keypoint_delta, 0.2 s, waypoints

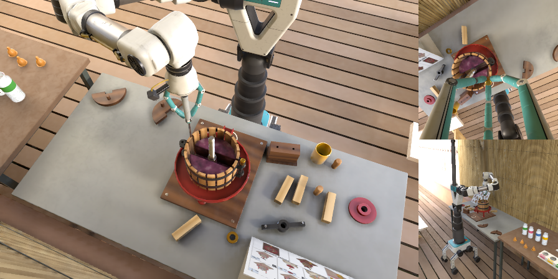R -76 718 469, 1 100 0, -18 0 98, 11, tips 0 -11 199, 10 6 199, -12 7 199. Base. Camera 1091, -2 88 48, 100 2 0

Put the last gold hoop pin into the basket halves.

R471520497496501510502501488t500506498i491496497m508495497 B500500500
